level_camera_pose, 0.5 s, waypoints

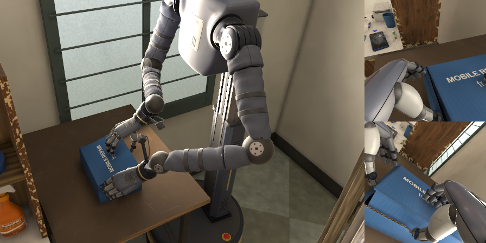R -166 969 1051, -17 98 -9, -86 -20 -47, 65, tips 15 8 124, 21 87 125, 4 89 125, -13 83 122, -27 84 109. L -160 992 913, -27 83 49, 85 -3 52, 87, tips 16 4 125, 21 -98 126, 4 -98 125, -12 -98 121, -28 -99 105. Base. Camera 1086, 4 61 79, 100 -7 0
R459742513483598491414480453065t500500500i500500500m500500500r500500500l500500500 L460748478473583549585497552087t500500500i500500500m500500500r500500500l500500500 B500500500

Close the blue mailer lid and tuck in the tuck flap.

R466744517495600497412494452074t500495500i500503500m500502500r500504500l500504500 L460749478473583549585496552087t499500500l500500501
